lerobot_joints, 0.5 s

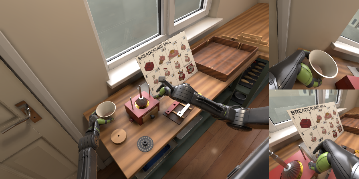R joints 28 14 -37 114 -12 -93 103, 544 -97 113, 53 40 -75, 59 -81 -1, 18, tips 15 24 124, 15 70 125, 6 43 74, -10 40 66, -21 39 60. L joints 35 38 -40 79 61 -25 56, 639 188 52, 31 -79 -53, -93 -36 -1, 71, tips 14 -4 124, 24 -92 125, 6 -90 125, -10 -41 57, -22 -41 52. Torso joints 424. Base. Camera 109 237 682, 66 -31 -69, -54 -83 -13
{"right_j1.pos": 28.1, "right_j2.pos": 13.8, "right_j3.pos": -37.3, "right_j4.pos": 114.0, "right_j5.pos": -12.0, "right_j6.pos": -92.6, "right_j7.pos": 103.2, "right_grip.pos": 19, "right_thumb_x.pos": 14.8, "right_thumb_y.pos": 23.7, "right_thumb_z.pos": 124.2, "right_index_x.pos": 14.8, "right_index_y.pos": 70.3, "right_index_z.pos": 125.4, "right_middle_x.pos": 6.2, "right_middle_y.pos": 43.1, "right_middle_z.pos": 74.0, "right_ring_x.pos": -9.9, "right_ring_y.pos": 40.1, "right_ring_z.pos": 65.9, "right_little_x.pos": -21.5, "right_little_y.pos": 39.3, "right_little_z.pos": 59.8, "left_j1.pos": 34.9, "left_j2.pos": 38.4, "left_j3.pos": -39.9, "left_j4.pos": 79.0, "left_j5.pos": 60.8, "left_j6.pos": -24.5, "left_j7.pos": 56.1, "left_grip.pos": 74, "left_thumb_x.pos": 13.6, "left_thumb_y.pos": -4.4, "left_thumb_z.pos": 124.0, "left_index_x.pos": 23.9, "left_index_y.pos": -91.6, "left_index_z.pos": 125.2, "left_middle_x.pos": 6.4, "left_middle_y.pos": -89.9, "left_middle_z.pos": 124.8, "left_ring_x.pos": -9.7, "left_ring_y.pos": -41.3, "left_ring_z.pos": 56.9, "left_little_x.pos": -21.8, "left_little_y.pos": -41.2, "left_little_z.pos": 51.7, "t1.pos": 424.3, "forward.pos": 0.0, "left.pos": 0.0, "turn_left.pos": 0.0}

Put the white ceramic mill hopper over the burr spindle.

{"right_j1.pos": 28.1, "right_j2.pos": 13.9, "right_j3.pos": -37.3, "right_j4.pos": 114.0, "right_j5.pos": -12.0, "right_j6.pos": -92.6, "right_j7.pos": 103.2, "right_grip.pos": 19, "right_thumb_x.pos": 15.3, "right_thumb_y.pos": 23.1, "right_thumb_z.pos": 124.3, "right_index_x.pos": 14.6, "right_index_y.pos": 69.8, "right_index_z.pos": 125.3, "right_middle_x.pos": 6.0, "right_middle_y.pos": 43.4, "right_middle_z.pos": 73.7, "right_ring_x.pos": -10.0, "right_ring_y.pos": 40.1, "right_ring_z.pos": 65.8, "right_little_x.pos": -20.7, "right_little_y.pos": 39.2, "right_little_z.pos": 59.1, "left_j1.pos": 43.6, "left_j2.pos": 40.5, "left_j3.pos": -38.4, "left_j4.pos": 91.0, "left_j5.pos": 63.3, "left_j6.pos": -39.9, "left_j7.pos": 60.6, "left_grip.pos": 59, "left_thumb_x.pos": 16.5, "left_thumb_y.pos": -24.4, "left_thumb_z.pos": 124.0, "left_index_x.pos": 23.6, "left_index_y.pos": -80.8, "left_index_z.pos": 126.0, "left_middle_x.pos": 6.5, "left_middle_y.pos": -80.2, "left_middle_z.pos": 123.9, "left_ring_x.pos": -10.2, "left_ring_y.pos": -42.1, "left_ring_z.pos": 56.1, "left_little_x.pos": -21.3, "left_little_y.pos": -40.7, "left_little_z.pos": 52.2, "t1.pos": 424.4, "forward.pos": 0.0, "left.pos": 0.0, "turn_left.pos": 0.0}
